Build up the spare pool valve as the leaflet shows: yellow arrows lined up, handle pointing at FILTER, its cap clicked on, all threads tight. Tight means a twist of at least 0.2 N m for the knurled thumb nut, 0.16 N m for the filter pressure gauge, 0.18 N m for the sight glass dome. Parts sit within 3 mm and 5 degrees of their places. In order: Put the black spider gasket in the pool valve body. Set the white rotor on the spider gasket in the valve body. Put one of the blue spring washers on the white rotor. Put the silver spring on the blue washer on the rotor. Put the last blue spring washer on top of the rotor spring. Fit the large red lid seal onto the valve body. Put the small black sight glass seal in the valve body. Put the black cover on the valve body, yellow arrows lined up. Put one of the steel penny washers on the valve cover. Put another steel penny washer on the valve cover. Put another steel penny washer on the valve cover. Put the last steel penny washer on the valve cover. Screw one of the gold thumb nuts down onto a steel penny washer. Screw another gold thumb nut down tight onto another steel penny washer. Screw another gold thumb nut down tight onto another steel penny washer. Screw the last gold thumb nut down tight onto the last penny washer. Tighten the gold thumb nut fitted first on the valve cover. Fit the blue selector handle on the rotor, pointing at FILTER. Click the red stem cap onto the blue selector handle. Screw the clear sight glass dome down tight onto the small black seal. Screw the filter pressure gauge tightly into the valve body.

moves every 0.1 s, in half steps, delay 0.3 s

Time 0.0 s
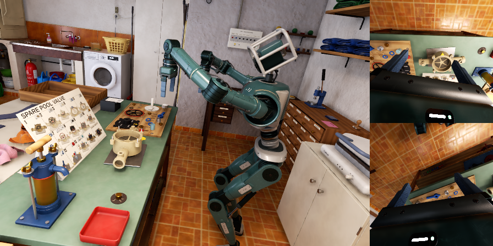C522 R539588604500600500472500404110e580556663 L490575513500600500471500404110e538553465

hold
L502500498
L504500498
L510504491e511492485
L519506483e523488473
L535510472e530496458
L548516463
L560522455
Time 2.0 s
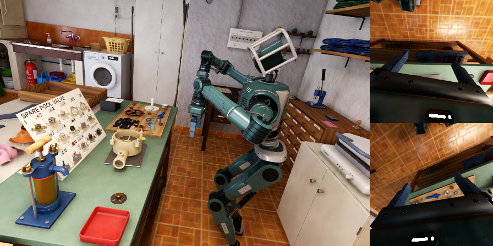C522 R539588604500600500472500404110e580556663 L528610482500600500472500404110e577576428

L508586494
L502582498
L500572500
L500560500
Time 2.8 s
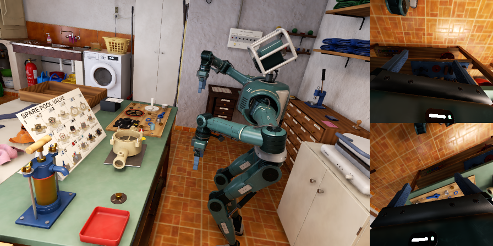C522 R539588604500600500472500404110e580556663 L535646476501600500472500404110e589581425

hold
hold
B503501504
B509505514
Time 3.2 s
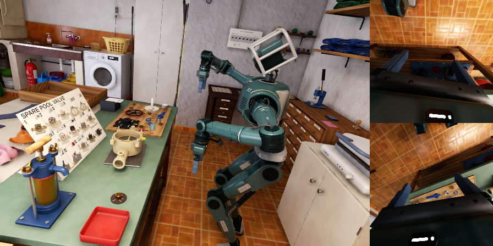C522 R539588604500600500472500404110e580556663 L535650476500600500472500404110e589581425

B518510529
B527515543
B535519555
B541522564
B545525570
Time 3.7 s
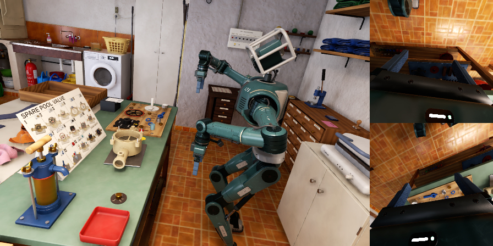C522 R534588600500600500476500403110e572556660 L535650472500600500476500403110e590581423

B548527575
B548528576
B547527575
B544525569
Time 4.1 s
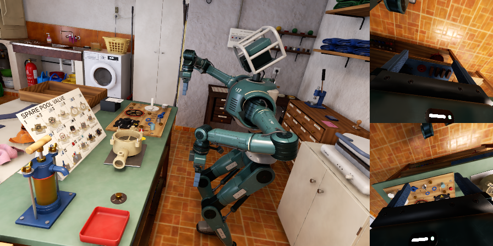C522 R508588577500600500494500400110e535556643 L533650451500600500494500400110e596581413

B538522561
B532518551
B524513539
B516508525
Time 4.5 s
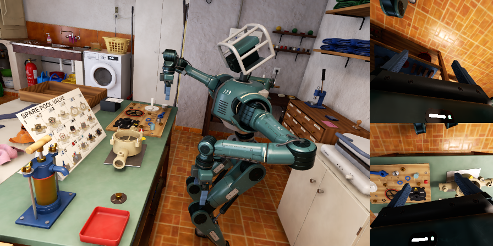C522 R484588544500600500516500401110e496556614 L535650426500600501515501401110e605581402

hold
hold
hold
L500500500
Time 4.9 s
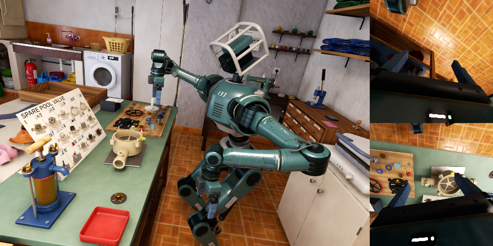C522 R474588523500600500527500404110e478556595 L539650412500600501527501404110e611581397

hold
hold
hold
R498500504500502500500
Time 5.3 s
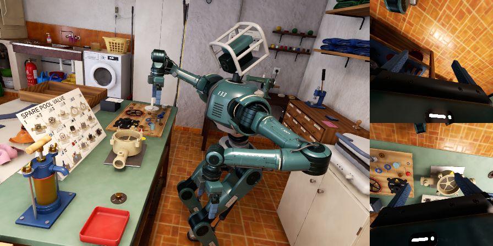C522 R474588523500600500528500404110e478556595 L539650412500600501527500404110e611581397

R495500512500506500494e507488516
R488500533500516500500e518472537
R479500553500526500491e523476555
R470500574500536500500
R463500590500544500491
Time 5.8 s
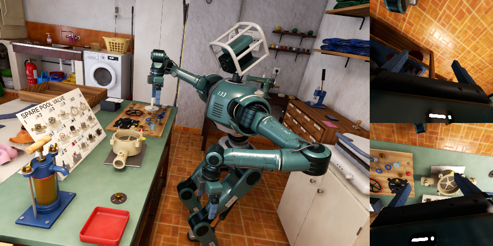C522 R474588524500600500526500403104e478555596 L539650412500600501527501404110e611581397

R459498600500548500500
R457498602500548500490
R457500602502550500500
R457504602502550500490
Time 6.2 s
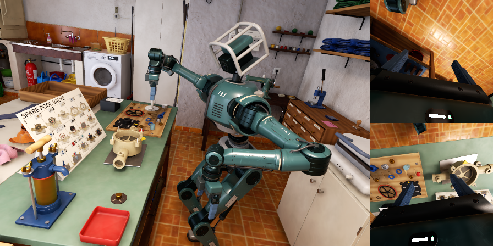C522 R468588539500600500501500400087e483553610 L539650412500600501527501404110e611581397

R457510602500550500500e539516560
R457520602500550500491
R457534602502550500500
R457550602502550500491
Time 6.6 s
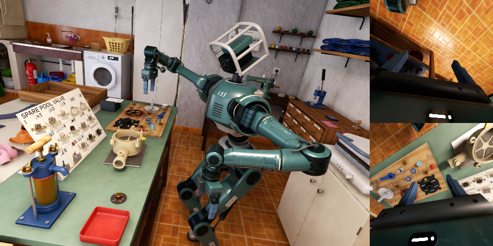C522 R459588561500600500465500406068e490558624 L539650412500600501527501404110e611581397

R457562602500550500500
R457568604500550502490
R457570604502548502500
R457570602502548500490
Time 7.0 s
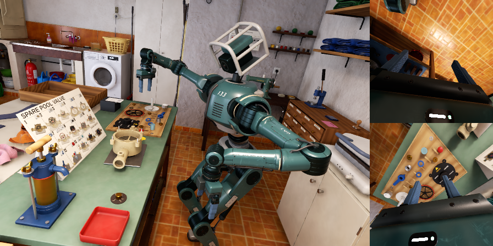C522 R451595582501600500434500425051e498563635 L539650412500600501527501404110e611580397

R457570602500550500500
R459568602500550502491
R457568602502550502500e504510504
R459570600502548502494e500506500
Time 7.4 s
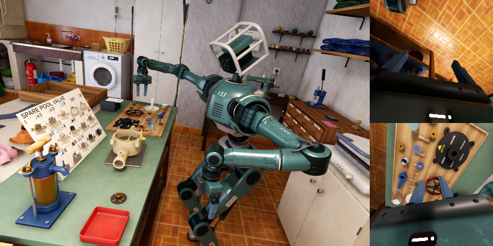C522 R442610604501600500412500453032e505570642 L539650412500600501527501404110e611580397

R462568588502542502500
R470564572500534502500
R478554547500524502500
R487542523500512502500
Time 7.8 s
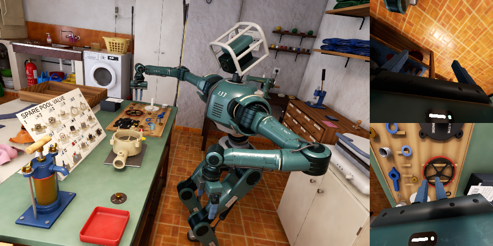C522 R434624626500600500401500488017e507573643 L539650412500600501527501404110e611581397

R492526506500504500500
R496514502500502500497
R500506500500500500497
hold
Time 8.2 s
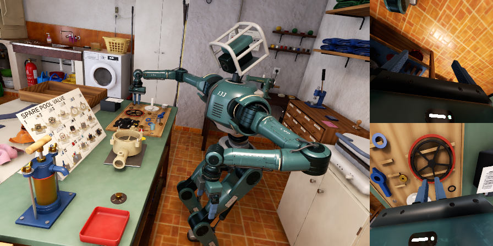C522 R430636637500600500400500507017e504576642 L539650412500600501527501404110e611581397

hold
hold
hold
hold
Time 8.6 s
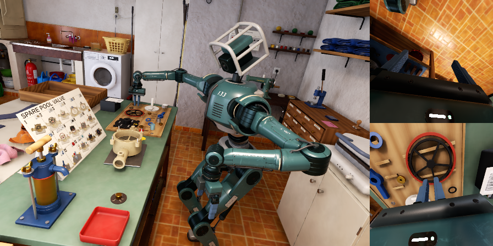C522 R429638638500600500400500507014e504576641 L539650412500600501527501404110e611581397

R498502498
R496510498
R494522496
R494530496
R496532496502498502500
R496532498
R500530498500500500500
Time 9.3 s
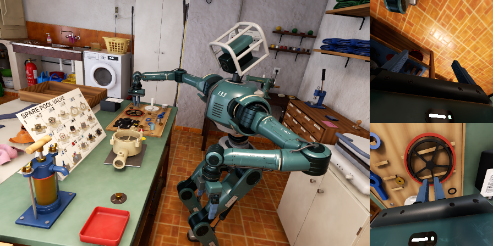C522 R428640637500600500400500507014e503577641 L539650412500600501527501404110e611581397

R500526500
R500518500
R500510500
hold
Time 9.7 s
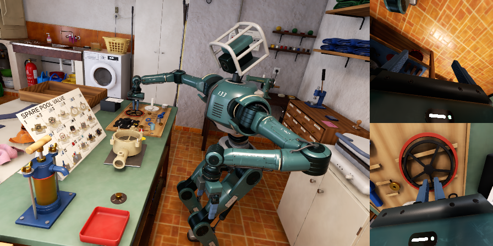C522 R428647637500600500400500506014e502578640 L539650412500600501527500404110e611581397

R500502500
R500500500500500500486
hold
hold
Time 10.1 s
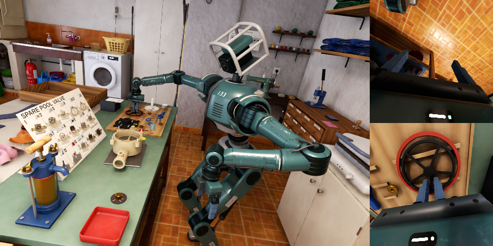C522 R428650637500600500400500507014e501579639 L539650412500600501527501404110e611581397

hold
hold
hold
R500496500
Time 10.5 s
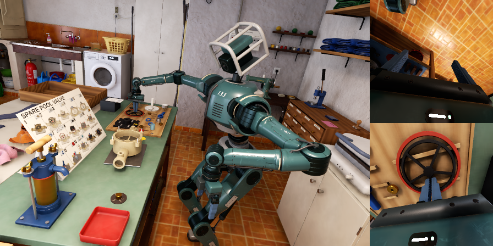C522 R428650637500600500400500507004e501579639 L539650412500600501527500404110e611581397

R500490500
R500472500
R500454500
R498434496
R500422492
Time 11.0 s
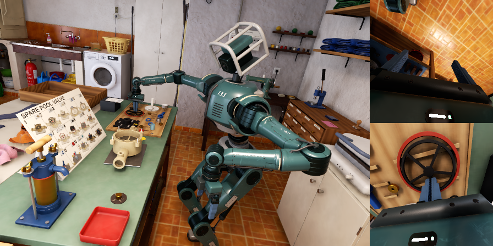C522 R428647637500600500400500506004e502579640 L539650412500600501527500404110e611581397

R503416474
R507418450
R512424421
R515434399500498500500e490478491
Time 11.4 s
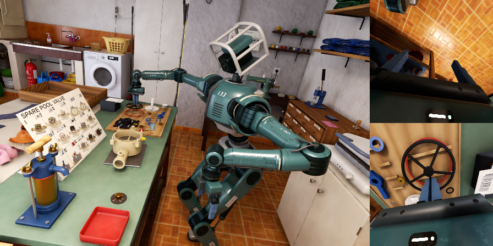C522 R428634635500600500400499507004e503576640 L539650412500600501527500404110e611581397

R518452385e483480485
R520472383500498498500e479480479
R518488383498498498500
R518496383498498498500
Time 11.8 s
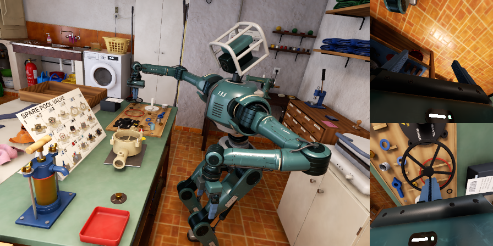C522 R430619618499600501400499506004e502572640 L539650412500600500527500404110e611580397

R518500381498498500500
R520500381
R518500383498498500500
R518500383
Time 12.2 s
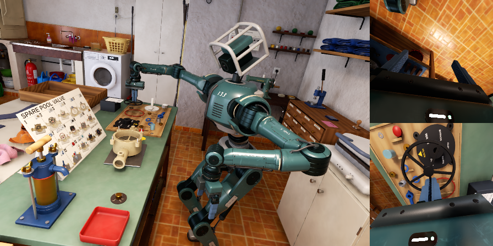C522 R434616593500600501400500504004e497569635 L539650412500600500527500404110e611581397

R518500383500498500500
R518500381500496500500e458486430
R518500383e462484426
R518500383498498500500
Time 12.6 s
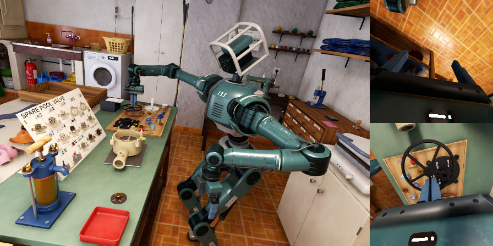C522 R437616568499600500400499503004e489567625 L539650412500600500527500404110e611581397

R518500383
R518500381498498500500
R518500383
R518500383500498500500
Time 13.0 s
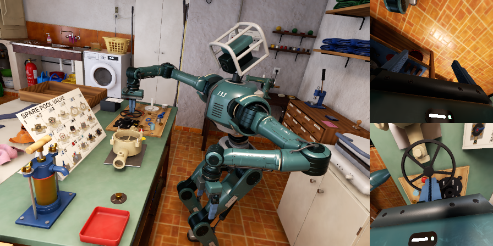C522 R440616543500600500400500501004e480565610 L539650412500600500527500404110e611581397

R516502389500498500500
R515504399
R510506425498498502500
R507508450
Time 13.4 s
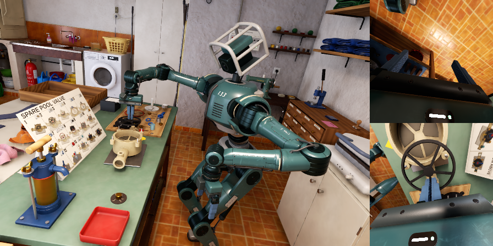C522 R444616518500600500400500500004e475564589 L539650412500600500527500404110e611581397

R503508476
R502506492
R500504500
hold
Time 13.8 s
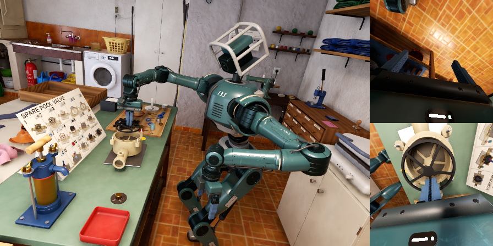C522 R446618504500600500400500499004e474565574 L539650412500600500527500404110e611581397

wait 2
R500502500
R500504500
R500512498
R500520498502500498500
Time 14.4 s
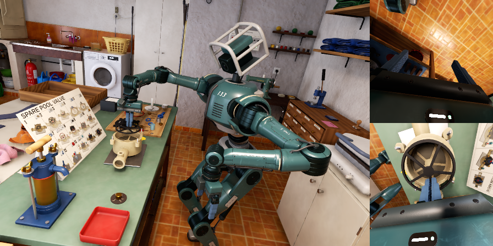C522 R446618503499600500400499499004e474565573 L539650412500600501527501404110e611581397

R500526498
R498526498
R500522498502500500500e500504492
R500518498e502500496
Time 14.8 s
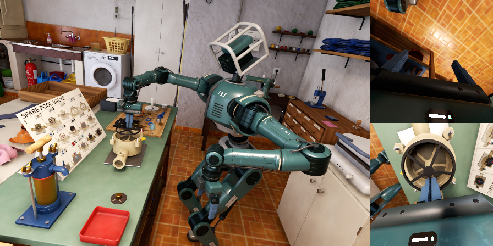C522 R446621503500600500400500499004e474567573 L539650412500600501527500404110e611581397

R500516498
R500518500
R500526500
R500532500
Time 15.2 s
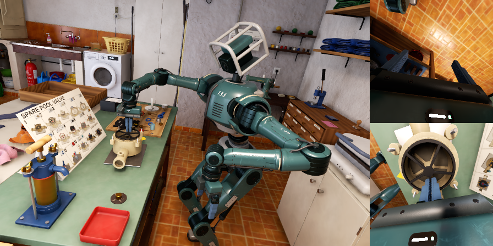C522 R446625503501600501400501499004e474568571 L539650412500600501527500404110e611581397

R500532500
R500528500
R500518500
R500508500
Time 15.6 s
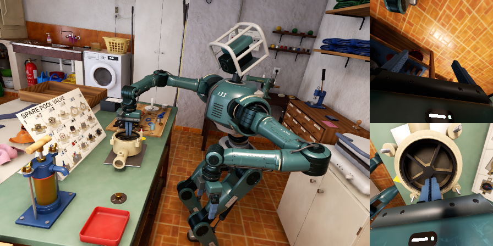C522 R446631503501600501400501499004e474571571 L539650412500600501527500404110e611581397

hold
hold
R500502502500498500510
hold
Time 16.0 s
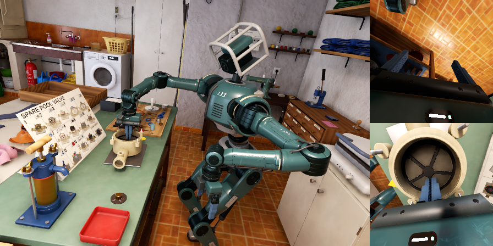C522 R446635503501600501400501499004e474573571 L539650412500600501527500404110e611581397

R500500500500500500500
hold
hold
R500494500
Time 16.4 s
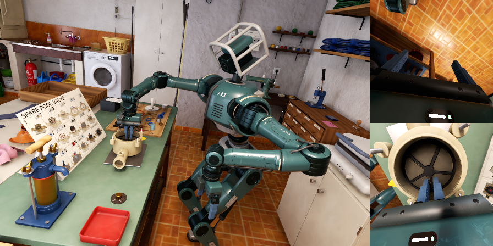C522 R446635503500600501400500498014e474573571 L539650412500600501527500404110e611581397

R500486500
R500470500
R500456500
R500452500
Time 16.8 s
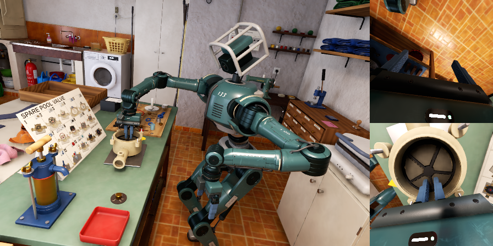C522 R446634503500600501400500499014e474572571 L539650412500600501527500404110e611581397

R500458502
R500472508
R501488518500500500503
R502498544500498500500
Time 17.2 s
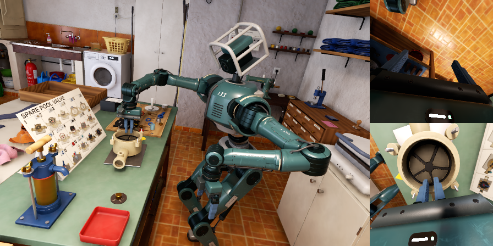C522 R446626503500600501400500499014e474569572 L539650412500600501527500404110e611581397

R502500572500498500504
R503500598500496498500
R504500612500496498500
R506500618500496498500
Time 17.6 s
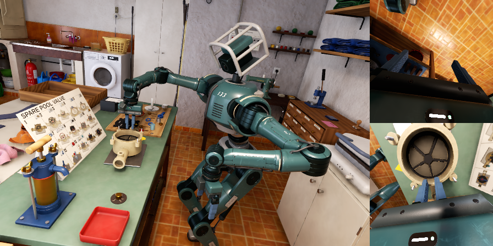C522 R446623509500600501400500498018e474567576 L539650412500600501527501404110e611581397

R506500620500496500504
R504500620502496500500
R504500620502496500500e541500598
R504500618500496498500e549502596
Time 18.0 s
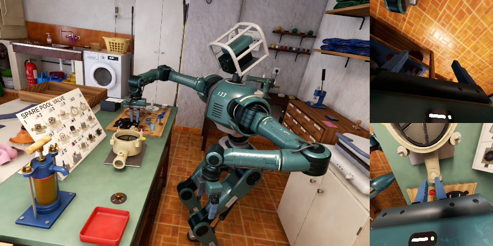C522 R447623533500600500400500495022e476567598 L539650412500600501527501404110e611581397

R504500620500494498504e555508591
R504502620e558512583
R504500620500496500500e564512579
R504500620500496500500
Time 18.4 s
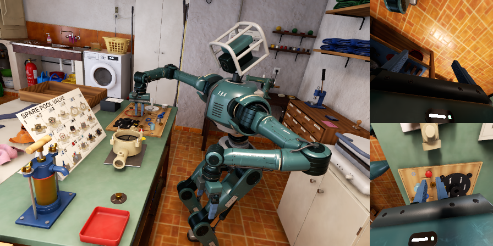C522 R449623558500600500400500492026e485568620 L539650412500600501527501404110e611580397

R504500620502496500504
R504502618502496500500
R502502618500494500500
R502502622
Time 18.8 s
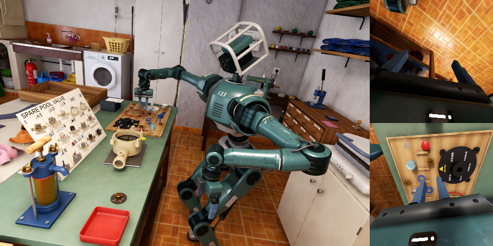C522 R450623583500600500401500489030e499571637 L539650412500600501527501404110e611580397

R504504620502496500505
R504504620502496500500
R502504620500496500500
R502504620500496500500
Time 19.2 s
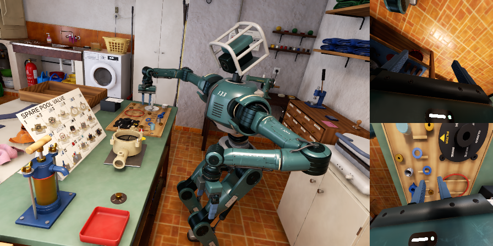C522 R451624609500600500401500486035e513574647 L539650412500600501527501404110e611580397

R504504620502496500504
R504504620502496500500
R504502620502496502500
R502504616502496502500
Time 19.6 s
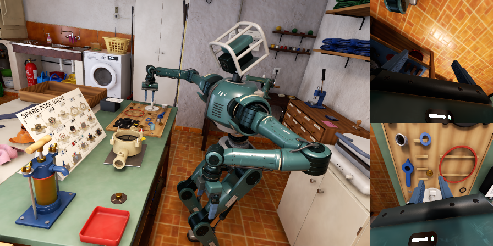C522 R452625634500600500402500482039e524577652 L539650412500600501527501404110e611580397

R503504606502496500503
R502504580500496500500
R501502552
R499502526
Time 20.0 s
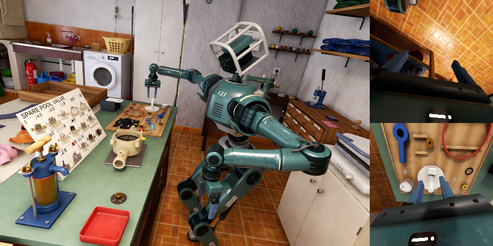C522 R454625658500600500402500480042e528577654 L539650412500600501527501404110e611580397

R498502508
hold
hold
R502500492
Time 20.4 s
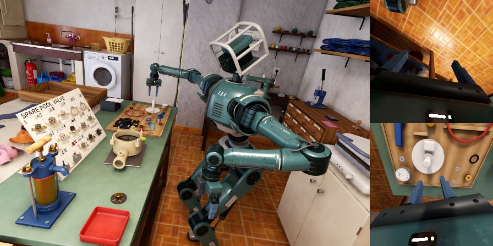C522 R454626668500600499402500478042e528577654 L539650412500600501527501404110e611580397

R505500482
R510500465
R514500453
R512500459
R509500474
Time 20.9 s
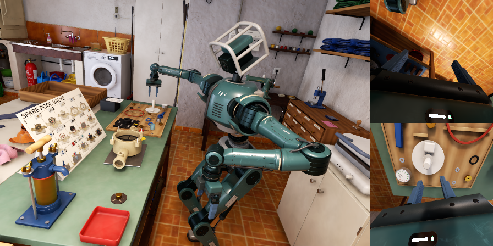C522 R455626667500600500402500478042e529577654 L539650412500600501527500404110e611580397

hold
hold
hold
R500506500
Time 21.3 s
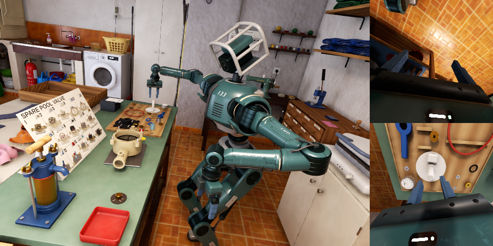C522 R457626659500600500402500478042e532578655 L539650412500600501527501404110e611580397

R500512500
R500522502498498498500
R502530502
R500534502
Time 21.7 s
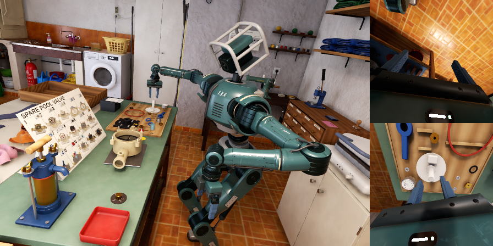C522 R457626658500600500402500478042e532578655 L539650412500600501527501404110e611580397

R500534500
R500532500
R502530500
R502520500
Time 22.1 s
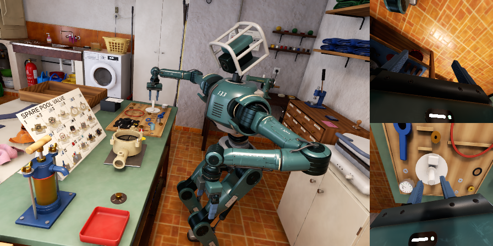C522 R457632659501600499403500478042e532578655 L539650412500600501527500404110e611580397

R500510500
hold
hold
R500500500500500500465
